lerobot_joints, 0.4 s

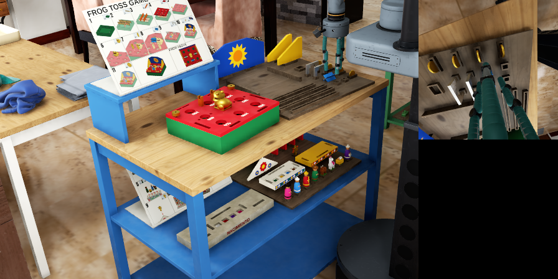R joints 89 -87 56 106 -4 21 57, 425 -169 58, 0 1 -100, -91 -41 0, 50. Torso joints 854. Base. Camera -751 1508 816, 68 -57 -46, -67 -74 -8
{"j1.pos": 89.3, "j2.pos": -87.1, "j3.pos": 55.8, "j4.pos": 106.0, "j5.pos": -3.9, "j6.pos": 21.1, "j7.pos": 56.9, "grip.pos": 39, "t1.pos": 853.6, "forward.pos": 0.0, "left.pos": 0.0, "turn_left.pos": 0.0}

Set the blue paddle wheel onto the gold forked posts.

{"j1.pos": 89.2, "j2.pos": -86.9, "j3.pos": 58.7, "j4.pos": 105.1, "j5.pos": -3.1, "j6.pos": 18.7, "j7.pos": 57.2, "grip.pos": 39, "t1.pos": 853.6, "forward.pos": 0.0, "left.pos": 0.0, "turn_left.pos": 0.0}
